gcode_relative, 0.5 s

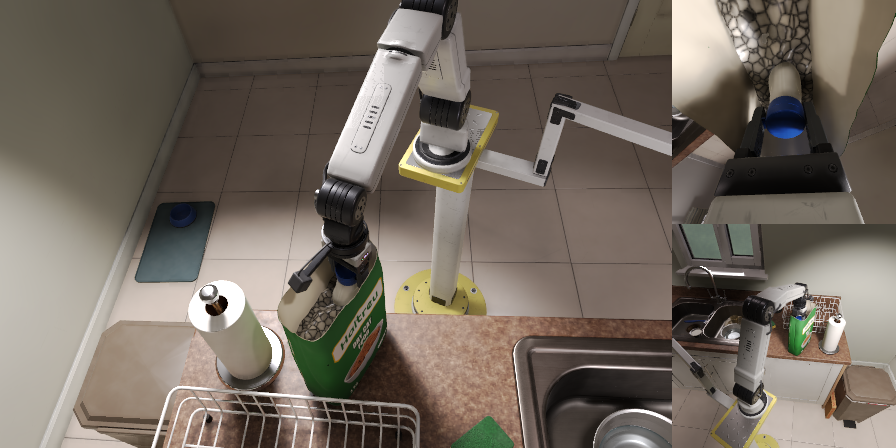R 571 9 1176, 1 -4 -100, -15 -99 4, 43. Camera 933 274 1907, -48 -36 -80, -47 87 -11

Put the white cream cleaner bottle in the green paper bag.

G91 G1 X-0.5 Y0.6 Z-51.4 A1.2 B1.0 C-0.1 S32.9
